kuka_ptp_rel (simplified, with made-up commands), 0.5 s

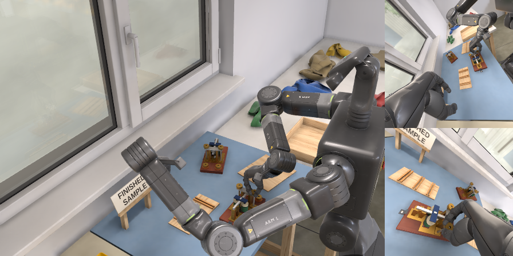R joints 84 4 -107 123 50 -108 140, 302 22 98, 1 2 -100, 94 -33 0, 10, tips 16 31 124, 23 51 124, 7 63 124, -10 41 58, -22 41 52. L joints 68 53 -21 78 97 -114 -49, 449 380 343, 0 -1 -100, -26 97 -1, 17, tips 15 -24 124, 15 -69 126, 7 -43 74, -10 -40 66, -21 -40 59. Torso joints 369. Base. Camera -118 1156 1167, 43 -72 -54, -87 -49 -4

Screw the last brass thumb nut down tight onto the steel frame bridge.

R: PTP_REL {A1 0.16, A2 0.12, A3 -0.32, A4 0.34, A5 -0.54, A6 0.34, A7 -0.42}
R: GRIP(14.1)
R: SET_thumb({thumb_x -1.5, thumb_y -28.7, thumb_z 11.1})
R: SET_index({index_x 2.5, index_y 11.3, index_z 4.8})
R: SET_middle({middle_x 1.5, middle_y 17.0, middle_z 6.0})
R: SET_little({little_x -0.8, little_y 0.2, little_z -0.1})
L: PTP_REL {A1 0.00, A2 0.01, A3 0.00, A4 -0.06, A5 0.00, A6 0.00, A7 -0.06}
L: GRIP(16.9)
